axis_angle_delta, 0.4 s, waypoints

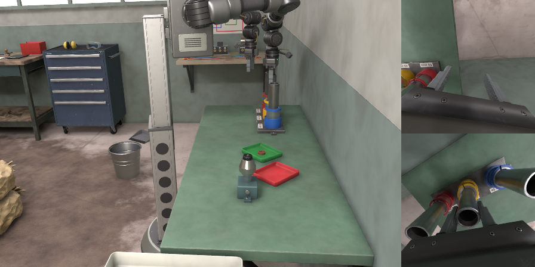R 453 38 213, 1 0 -100, -43 -90 0, 43. L 426 389 210, 0 0 -100, 47 88 0, 75. Base. Camera -79 -1738 646, 8 93 -36, 99 -11 -4

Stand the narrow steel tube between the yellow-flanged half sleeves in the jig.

right position: 0.0 0.0 -2.0; rotation: 0.05 1.00 0.08 0.2; gripper: 3.3
left position: 0.0 0.0 0.0
base: 0.0 0.0 0.0
